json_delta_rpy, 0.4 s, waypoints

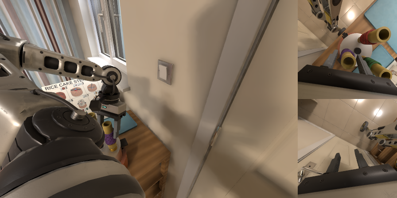R 211 -431 284, 0 0 -100, -66 75 0, 44. L 144 410 241, -26 -16 -95, -54 84 1, 58. Base. Head 55 33. Camera 91 73 581, 48 69 -54, 82 -57 0

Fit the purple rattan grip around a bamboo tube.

{"right": {"position": {"x": -0.2, "y": -0.2, "z": -0.1}}, "left": {"position": {"x": 3.6, "y": 14.9, "z": 62.9}, "rotation": {"roll": -0.3, "pitch": 0.1, "yaw": 4.9}}, "base": {"forward": -0.2, "left": 0.0, "turn_left": 0.0}}
